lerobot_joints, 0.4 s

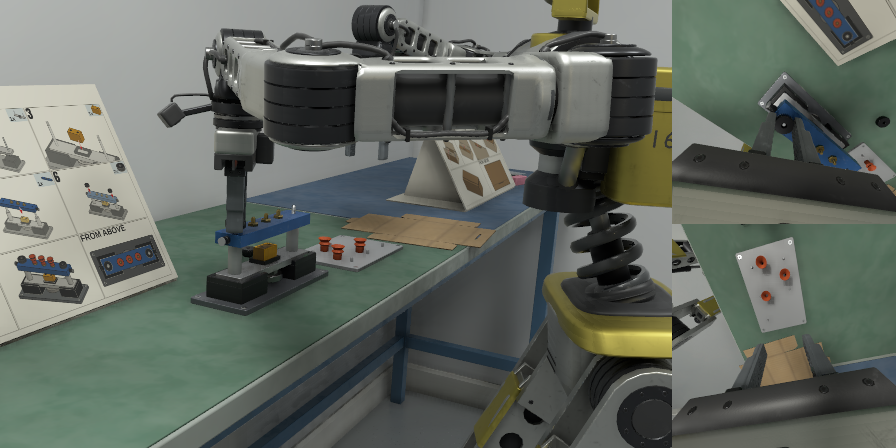R joints 88 79 -71 133 -78 103 -12, 300 -291 167, 0 0 -100, 92 -39 0, 51. L joints 87 23 -82 93 87 -96 76, 451 59 110, 0 0 -100, 11 -99 0, 24. Torso joints 398. Base. Camera 256 1020 331, 7 -97 -22, -100 -8 5
{"right_j1.pos": 88.4, "right_j2.pos": 79.0, "right_j3.pos": -70.7, "right_j4.pos": 133.1, "right_j5.pos": -77.9, "right_j6.pos": 103.0, "right_j7.pos": -11.7, "right_grip.pos": 46, "left_j1.pos": 86.6, "left_j2.pos": 23.2, "left_j3.pos": -82.4, "left_j4.pos": 93.1, "left_j5.pos": 87.1, "left_j6.pos": -96.2, "left_j7.pos": 75.7, "left_grip.pos": 22, "t1.pos": 398.3, "forward.pos": 0.0, "left.pos": 0.0, "turn_left.pos": 0.0}

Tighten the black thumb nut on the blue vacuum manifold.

{"right_j1.pos": 88.2, "right_j2.pos": 79.2, "right_j3.pos": -70.9, "right_j4.pos": 133.2, "right_j5.pos": -78.2, "right_j6.pos": 102.7, "right_j7.pos": -11.8, "right_grip.pos": 46, "left_j1.pos": 86.3, "left_j2.pos": 23.2, "left_j3.pos": -82.3, "left_j4.pos": 93.0, "left_j5.pos": 87.0, "left_j6.pos": -96.1, "left_j7.pos": 24.4, "left_grip.pos": 0, "t1.pos": 399.8, "forward.pos": -0.1, "left.pos": 0.0, "turn_left.pos": 0.0}
